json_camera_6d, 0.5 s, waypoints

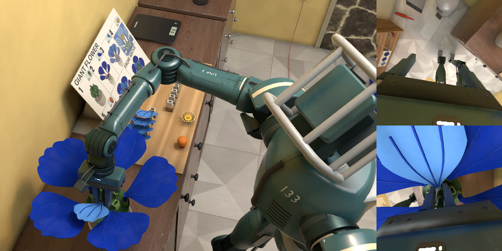R -232 207 1145, -10 79 60, -97 -20 11, 19. L -32 423 872, -5 63 78, -21 -77 61, 110. Base. Camera 1242, 5 -63 -78
{"right": {"position": [-0.232, 0.207, 1.145], "rotation": [-0.208, 0.573, -0.793, -0.973, -0.203, 0.108], "gripper": 0.019}, "left": {"position": [-0.032, 0.423, 0.872], "rotation": [-0.976, 0.136, -0.172, -0.214, -0.766, 0.606], "gripper": 0.110}, "base": [0.000, 0.000, 0.000]}

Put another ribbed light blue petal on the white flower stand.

{"right": {"position": [-0.231, 0.195, 1.135], "rotation": [-0.208, 0.574, -0.792, -0.973, -0.203, 0.108], "gripper": 0.019}, "left": {"position": [-0.032, 0.423, 0.872], "rotation": [-0.976, 0.136, -0.172, -0.214, -0.766, 0.606], "gripper": 0.110}, "base": [0.000, 0.000, 0.000]}
